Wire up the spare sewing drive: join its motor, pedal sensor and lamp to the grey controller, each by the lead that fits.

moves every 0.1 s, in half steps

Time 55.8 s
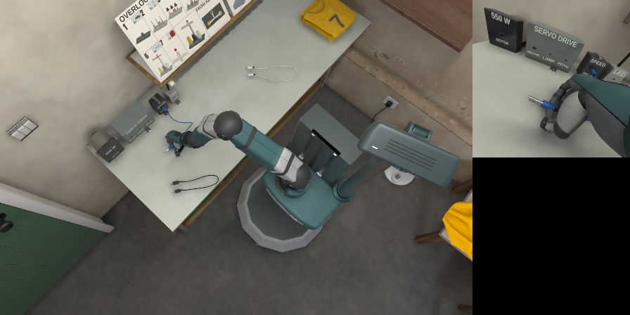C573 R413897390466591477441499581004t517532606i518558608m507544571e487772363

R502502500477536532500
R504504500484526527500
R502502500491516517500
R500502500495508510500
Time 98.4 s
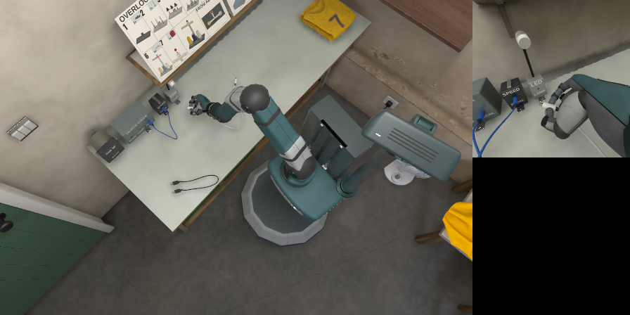C573 R437874430425566490497511599002t518534606i520557608m506545564e509761381

R480460521457530509500i501490494
R476468524449538510500t502511496i501488493
R472492526447544510500t502512494i501487491
R472522526447546510500t502514493i502486490
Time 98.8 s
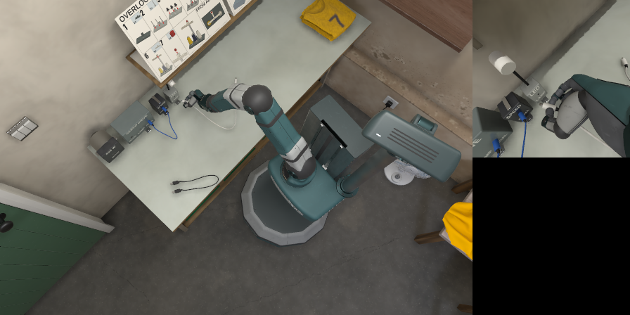C573 R431870435417555491522548585002t517535606i520557608m506545563e511758379

R472546526453546506500t503516492i503484489
R472562526460542505500t503518490i502482487
R476562524470534504500
R480550521480524502500i504483488
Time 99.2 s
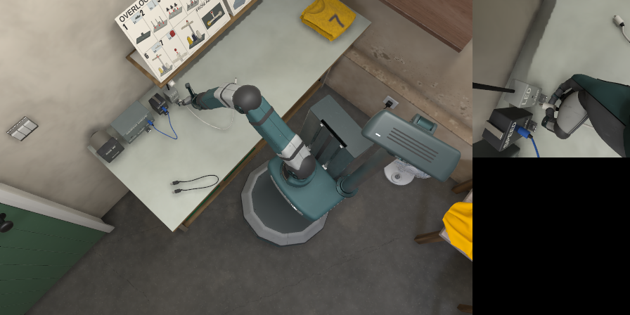C573 R424883440414551500541570559001t517535606i519557608m506545563e503768385

R487530515488514501500m500500499
R491514511t504516492i503484489
R495506508t504512495i503487492
Rt503507497i502491494m500501499
